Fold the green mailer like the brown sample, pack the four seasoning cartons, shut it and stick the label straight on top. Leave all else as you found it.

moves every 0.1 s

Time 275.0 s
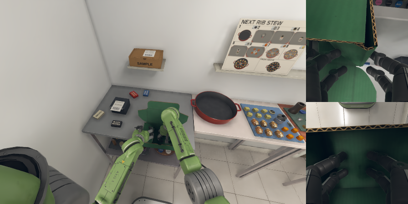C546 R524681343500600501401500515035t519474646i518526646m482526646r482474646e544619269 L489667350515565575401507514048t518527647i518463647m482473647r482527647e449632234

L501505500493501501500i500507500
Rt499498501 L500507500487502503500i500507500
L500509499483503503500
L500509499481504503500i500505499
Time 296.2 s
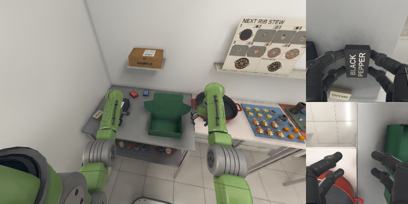C547 R575654358499600500401499514053t518466646i518535647m482536646r482465646e562603282 L439672370483599503482500402040t518528646i518472646m482472646r482528646e453610290

L536476496500518500500
L547480496500525500500
L554483495500529500500
L557485495500530500500
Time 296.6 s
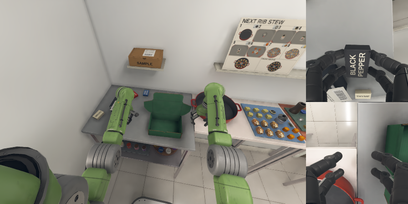C547 R575654358499600500401499514053t518466646i518535647m482536646r482465646e562603282 L458664369485598510449501414040t518528646i518472646m482472646r482528646e459609286

L558486494499529500500
L558487494499528500500
L557488493500527499500
L557488493500526499500
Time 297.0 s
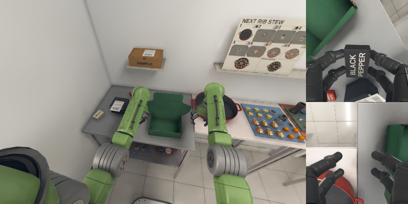C547 R575654358499600500401499514053t518466646i518535647m482536646r482465646e562603282 L482659367489598514419500441040t518528646i518472646m482472646r482528646e466608284

L557490493500526499500
L558492493500527499500
L558496494500528499500
L558499495500528500500
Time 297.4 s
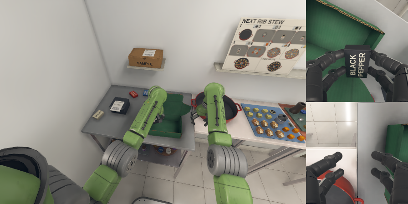C547 R575654358499600500401499514053t518466646i518535647m482536646r482465646e562603282 L507657365496598517403500476040t518528646i518472646m482472646r482528646e474607286

L555501496500527500500
L552502496500526499500
L542502496500521499500
L529500497500515499500
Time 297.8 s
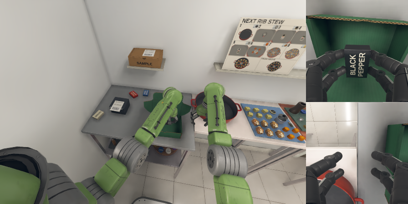C547 R575654358499600500401499514053t518466646i518535647m482536646r482465646e562603282 L527658364501599517400499510040t518528646i518472646m482472646r482528646e482606289

L516499498500508499500
L506499498500503499500
hold
hold
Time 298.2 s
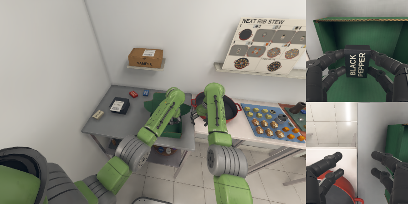C547 R575654358499600500401499514053t518466646i518535647m482536646r482465646e562603282 L530658364503599517401500514040t518528646i518472646m482472646r482528646e484605290

hold
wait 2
L498499499
L497499499
hold
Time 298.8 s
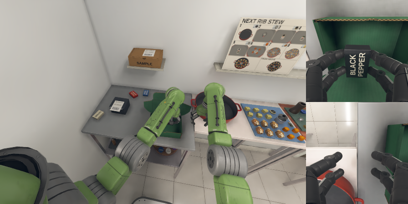C547 R575654358499600500401499514053t518466646i518535647m482536646r482465646e562603282 L529658364503599517401500514040t518528646i518472646m482472646r482528646e484605290

hold
hold
L502509499
L504520498
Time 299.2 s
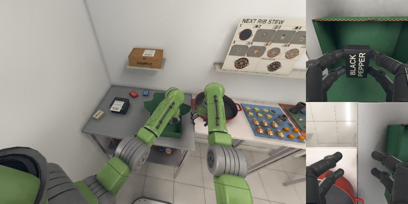C547 R575654358499600500401499514053t518466646i518535647m482536646r482465646e562603282 L529659364503599517401500514040t518528646i518472646m482472646r482528646e484606290

L505533498
L505540498
L503539498
L500532498
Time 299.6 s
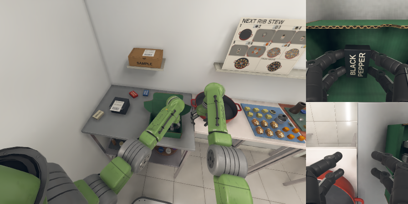C547 R575654358499600500401499514053t518466646i518535647m482536646r482465646e562603282 L531674363502599516401500514040t518528646i518472646m482472646r482528646e485611290

L499521499
L499512499
hold
hold
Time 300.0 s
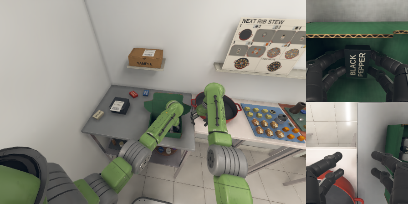C547 R575654358499600500401499514053t518466646i518535647m482536646r482465646e562603282 L532680364503599517401500514040t518528646i518473646m482472646r482528646e485613290

hold
hold
R497491501 Lt500496499i500505499m500506499r500493498
R496481503 Lt500500501i500501500m500501500r500499500
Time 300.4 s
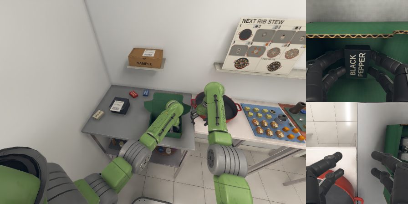C547 R574652358499600500401499514053t518466646i518535647m482536646r482465646e562602283 L532680364503599517401500514040t518528646i518472646m482472646r482528646e485613290

R505473506 Lt500501500i500499500m500499500r500501500
R518471510 Lt500502500i500498500m500498500r500502500
R533471514 L498498499t500503500i500498500m500498500r500502500
R541474516 L499493499t500503500i500497500m500498500r500503500
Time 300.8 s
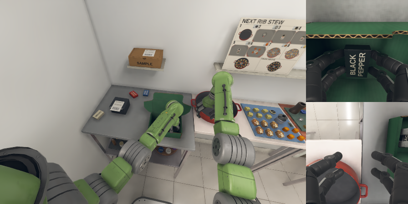C547 R584641363499600500401499514053t518466646i518535647m482536646r482465646e566594288 L532679364503599517401500514045t518531646i518470646m482470646r482531646e485613290

R536479514 L499484499t500504500i500496500m500497500r500503500
R523483509 L499475498m500496500r500504500
R510489503501500499500 L498466496i500497500
L498462495i500498500m500497500
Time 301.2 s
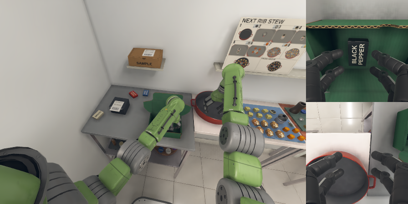C547 R592635367499600500401499514053t518466646i518535647m482536646r482465646e571587293 L531669363503598517401500514052t518534646i518466646m482466646r482534646e484610288

L498466496t500501501i500498501
L499475496
L499484492
L500488486
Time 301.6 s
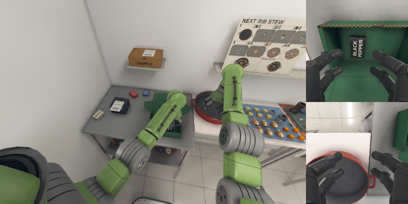C547 R592635367500600500401500514053t518466646i518535647m482536646r482465646e571587294 L531659360503598517401500514055t518535647i518465647m482465646r482535646e484606288

L501488474
L502488465
L501491466
L501495475
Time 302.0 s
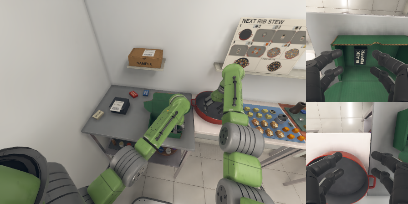C547 R592635367500600500401500514053t518466646i518535647m482536646r482465646e571587294 L532655349503598518401500514055t518535647i518465647m482465646r482535646e482607280

L500499487
hold
L499500500
hold
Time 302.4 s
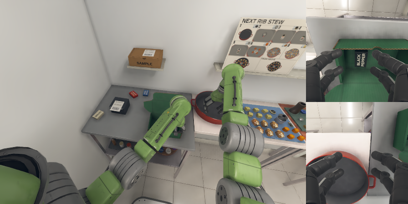C547 R592636367500600500401500514053t518466646i518535647m482536646r482465646e571587294 L533655347503599517401500514055t518535647i518465647m482465646r482535646e481607278

hold
hold
R498498498
R498498498 L499499498
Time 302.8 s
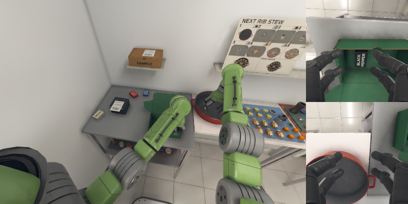C547 R592635367500600500401500514053t518466646i518535647m482536646r482465646e571587294 L533655347503599517401500514055t518535647i518465647m482465646r482535646e481607278

hold
R498499498
hold
hold
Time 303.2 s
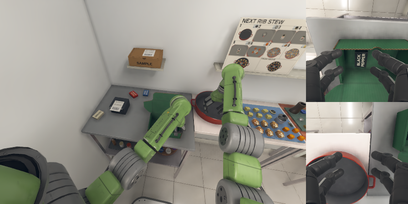C547 R592635367500600500401500514053t518466646i518535647m482536646r482465646e571587293 L533655346503599517401500514055t518535647i518465647m482465646r482535646e481607278

B501503497
R499499499 B505511487
B512525470
B519539452
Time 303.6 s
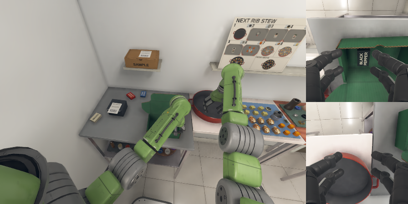C546 R591635368499600501401499514053t518466646i518535647m482536646r482465646e569587296 L531655347502598517401500514055t518535647i518465647m482465646r482535646e479607278

B524549440
B526553435
B526552436
B523547442
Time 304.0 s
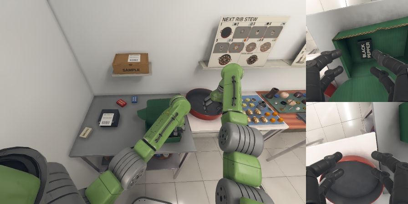C547 R592635367500600500401500514053t518466646i518535647m482536646r482465646e574587293 L533655346503599517401501514055t518535647i518465647m482465646r482535646e484607276

B518537454
B511523471
B504508489
hold
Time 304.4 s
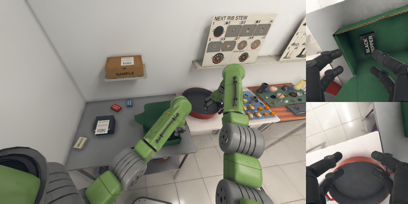C547 R593635366500600500401500514053t518466646i518535647m482536646r482465646e572587292 L533655345503599517401500514055t518535647i518465647m482465646r482535646e483607276

hold
hold
hold
hold
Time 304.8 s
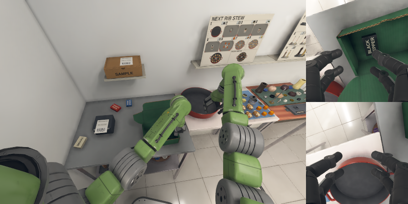C547 R592635367499600500401499514053t518466646i518535647m482536646r482465646e570587294 L532655347502599517401500514055t518535647i518465647m482465646r482535646e481607279

hold
hold
hold
hold
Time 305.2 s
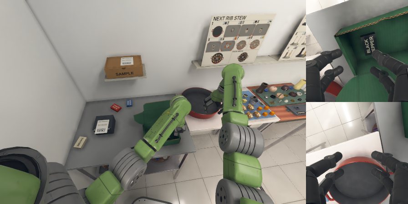C547 R592635366500600500401500514053t518466646i518535647m482536646r482465646e571587293 L533655346503599517401500514055t518535647i518465647m482465646r482535646e481607278

L492499497t500501499i500499500m500499500r500501500
L482499497499500500500t500505499i500495500m500495500r500506500
L466499496t500505500
L453498494498499499500
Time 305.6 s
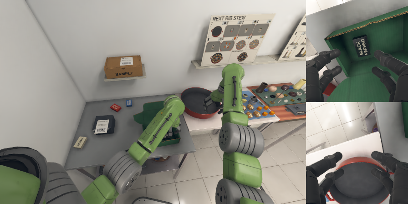C547 R592635367500600500401499514053t518466646i518535647m482536646r482465646e570587293 L523655345503599516401501514063t518539646i518461647m482461646r482539646e477608275

L442499492497498499500
L438498492
L437498491497499500500
L437498492497499501500
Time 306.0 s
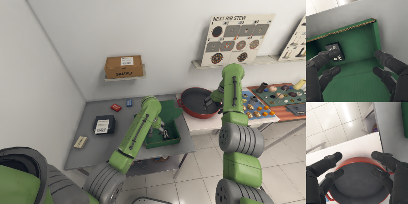C547 R592635367500600500401500514053t518466646i518535647m482536646r482465646e571587294 L499654342504599512401503512064t518540647i518460647m482460646r482540646e465609267

L438499494497499501500
L438500497497499500500
L438500503497499500500
L439500509498499501500
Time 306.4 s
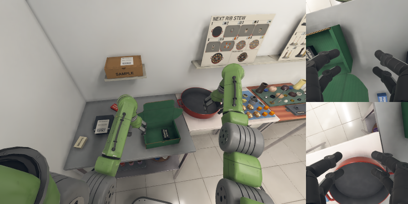C547 R592635367500600500401500514053t518466646i518535647m482536646r482465646e571587294 L474654342505599509401504511064t518540647i518460647m482460646r482540646e459610262

L440501515499498501500
L445502521500498501500
L456503531503497501500
L468504540506496502500
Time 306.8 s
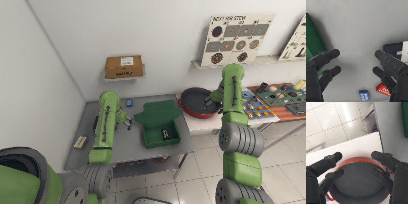C547 R592635367500600500401500514053t518466646i518535647m482536646r482465646e571587294 L454655352504599510400504507064t518540647i518460647m482460646r482540646e455611269

L482506550510495502500
L492508557514494502500
L498509560516493502500
L501509560517493502500
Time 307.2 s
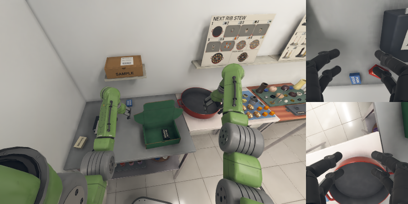C547 R592635367500600500401500514053t518466646i518535647m482536646r482465646e571587293 L449659375500596527400501499064t518540647i518460647m482460646r482540646e454614281

L503510560517494502500
L504511560518494502500
L504511560518493502500
L505511560518493502500
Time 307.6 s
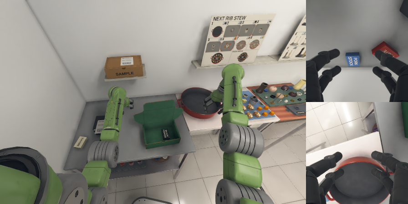C547 R592635367500600500401500514053t518466646i518535647m482536646r482465646e571587293 L450664401494588547401499490064t518540647i518460647m482460646r482540646e455616292

L505510557517494502500
L505509551515495501500
L504506538512496501500
L504503524508498501500
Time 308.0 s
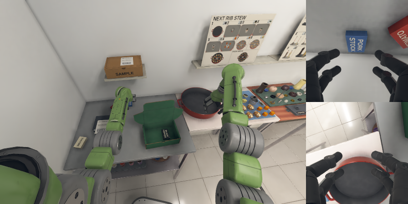C547 R592635366500600500401500514053t518466646i518535647m482536646r482465646e571587293 L451667420489578561401500483064t518540647i518460647m482460646r482540646e456615303

L503500510505499500500
hold
L501499499501500500500
hold
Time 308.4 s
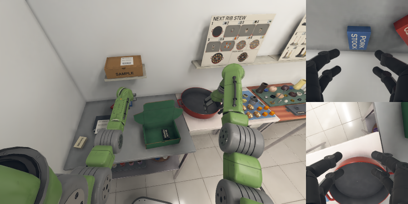C547 R592635366500600500401500514053t518466646i518535647m482536646r482465646e571587293 L451667422489577563402500483064t518540647i518460647m482460646r482540646e457615304

hold
hold
hold
hold
L501499499
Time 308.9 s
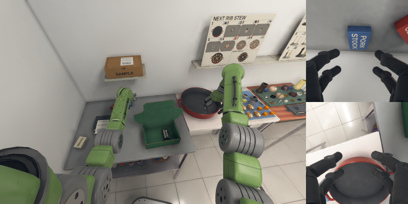C547 R592635366500600500401500514053t518466646i518535647m482536646r482465646e571587293 L451667422489577563402500483064t518540647i518460647m482460646r482540646e457615304

hold
hold
hold
L499504500r500499500
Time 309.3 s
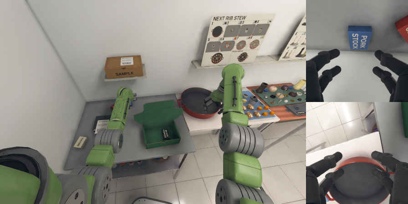C547 R592635366500600500401500514053t518466646i518535647m482536646r482465646e571587293 L452667422489577563402500483064t518540647i518460647m482460646r482540646e457615305

L498509501
L497514502
L497516503
L498518504500501500500
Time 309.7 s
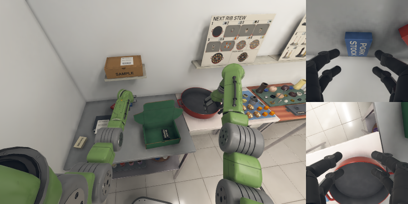C547 R592635366500600500401500514053t518466646i518535647m482536646r482465646e571587293 L451674424489577563402500483064t518540647i518460647m482460646r482540646e457615307

L499515504
L499511503t500499500
L499507501
hold
